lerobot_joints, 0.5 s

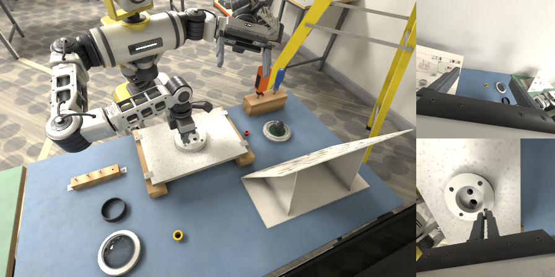R joints 81 18 -84 108 -97 96 7, 361 -8 119, 0 0 -100, 99 -13 0, 8. L joints 77 56 -40 128 69 -67 -128, 462 128 411, 76 -54 -35, -47 -84 26, 110. Torso joints 408. Base. Camera 814 -197 705, -54 34 -77, 53 85 1
{"right_j1.pos": 81.3, "right_j2.pos": 17.7, "right_j3.pos": -83.8, "right_j4.pos": 107.5, "right_j5.pos": -96.8, "right_j6.pos": 95.9, "right_j7.pos": 6.7, "right_grip.pos": 7, "left_j1.pos": 76.6, "left_j2.pos": 56.0, "left_j3.pos": -40.3, "left_j4.pos": 128.4, "left_j5.pos": 69.1, "left_j6.pos": -66.9, "left_j7.pos": -128.4, "left_grip.pos": 100, "t1.pos": 408.2, "forward.pos": 0.0, "left.pos": 0.0, "turn_left.pos": 0.0}

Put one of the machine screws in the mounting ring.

{"right_j1.pos": 80.9, "right_j2.pos": 18.2, "right_j3.pos": -84.0, "right_j4.pos": 107.3, "right_j5.pos": -97.0, "right_j6.pos": 95.5, "right_j7.pos": 6.2, "right_grip.pos": 0, "left_j1.pos": 76.7, "left_j2.pos": 55.9, "left_j3.pos": -40.3, "left_j4.pos": 128.2, "left_j5.pos": 69.1, "left_j6.pos": -66.9, "left_j7.pos": -128.5, "left_grip.pos": 100, "t1.pos": 408.0, "forward.pos": -0.2, "left.pos": -0.1, "turn_left.pos": 0.0}
